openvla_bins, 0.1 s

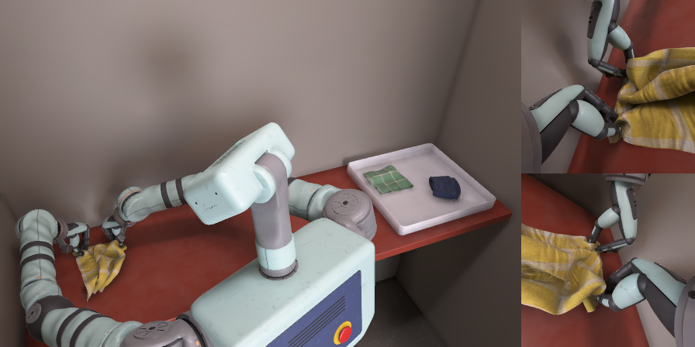R -419 198 1243, 1 77 63, -91 -26 32, 0, tips 13 29 104, 18 39 104, 3 39 104. L -506 213 1225, 0 77 63, -35 59 -72, 4, tips 12 -22 105, 18 -39 104, 4 -39 105. Base. Camera 947, -1 -77 -63

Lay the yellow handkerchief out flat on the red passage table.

128 128 128 128 128 128 0 128 129 128 128 128 128 128 128 128 128 128 128 128 128 128 0 128 123 126 127 131 127 128 129 127 128 128 128
